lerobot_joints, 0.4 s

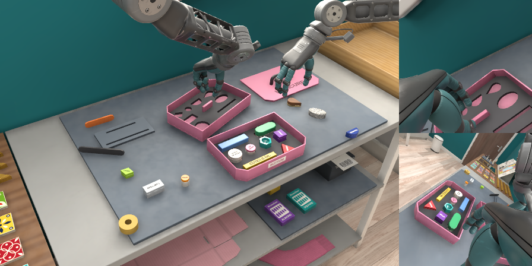R joints -30 21 -60 120 5 -56 -37, 40 76 887, 0 0 -100, -2 100 0, 73, tips 15 3 124, 24 91 126, 6 91 125, -10 40 66. L joints -13 71 -70 129 -33 -68 115, 178 282 864, 0 0 -100, -96 -27 0, 24, tips 15 -27 124, 24 -66 125, 7 -66 125, -10 -40 67. Torso joints 533. Base. Camera -688 843 1560, 66 -40 -64, -52 -86 0
{"right_j1.pos": -30.3, "right_j2.pos": 20.8, "right_j3.pos": -59.6, "right_j4.pos": 119.8, "right_j5.pos": 4.9, "right_j6.pos": -55.8, "right_j7.pos": -36.8, "right_grip.pos": 77, "right_thumb_x.pos": 15.0, "right_thumb_y.pos": 2.5, "right_thumb_z.pos": 124.4, "right_index_x.pos": 24.0, "right_index_y.pos": 90.7, "right_index_z.pos": 125.7, "right_middle_x.pos": 6.0, "right_middle_y.pos": 91.3, "right_middle_z.pos": 125.3, "right_ring_x.pos": -9.8, "right_ring_y.pos": 40.2, "right_ring_z.pos": 65.9, "left_j1.pos": -12.9, "left_j2.pos": 70.5, "left_j3.pos": -70.2, "left_j4.pos": 128.6, "left_j5.pos": -33.4, "left_j6.pos": -67.8, "left_j7.pos": 114.6, "left_grip.pos": 25, "left_thumb_x.pos": 15.2, "left_thumb_y.pos": -27.1, "left_thumb_z.pos": 124.3, "left_index_x.pos": 23.8, "left_index_y.pos": -66.1, "left_index_z.pos": 125.3, "left_middle_x.pos": 6.8, "left_middle_y.pos": -66.4, "left_middle_z.pos": 124.7, "left_ring_x.pos": -9.9, "left_ring_y.pos": -40.2, "left_ring_z.pos": 66.5, "t1.pos": 533.2, "forward.pos": 0.0, "left.pos": 0.0, "turn_left.pos": 0.0}

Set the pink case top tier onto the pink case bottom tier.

{"right_j1.pos": -30.3, "right_j2.pos": 20.8, "right_j3.pos": -59.6, "right_j4.pos": 119.8, "right_j5.pos": 5.0, "right_j6.pos": -55.8, "right_j7.pos": -36.8, "right_grip.pos": 76, "right_thumb_x.pos": 15.0, "right_thumb_y.pos": 2.8, "right_thumb_z.pos": 124.4, "right_index_x.pos": 23.9, "right_index_y.pos": 90.9, "right_index_z.pos": 125.7, "right_middle_x.pos": 6.0, "right_middle_y.pos": 91.5, "right_middle_z.pos": 125.3, "right_ring_x.pos": -9.8, "right_ring_y.pos": 40.7, "right_ring_z.pos": 65.9, "left_j1.pos": -12.2, "left_j2.pos": 68.7, "left_j3.pos": -68.8, "left_j4.pos": 127.6, "left_j5.pos": -30.8, "left_j6.pos": -69.3, "left_j7.pos": 114.7, "left_grip.pos": 26, "left_thumb_x.pos": 15.3, "left_thumb_y.pos": -26.8, "left_thumb_z.pos": 124.2, "left_index_x.pos": 23.8, "left_index_y.pos": -66.5, "left_index_z.pos": 126.0, "left_middle_x.pos": 6.8, "left_middle_y.pos": -66.4, "left_middle_z.pos": 124.8, "left_ring_x.pos": -9.9, "left_ring_y.pos": -40.2, "left_ring_z.pos": 66.7, "t1.pos": 533.2, "forward.pos": 0.0, "left.pos": 0.1, "turn_left.pos": 0.0}
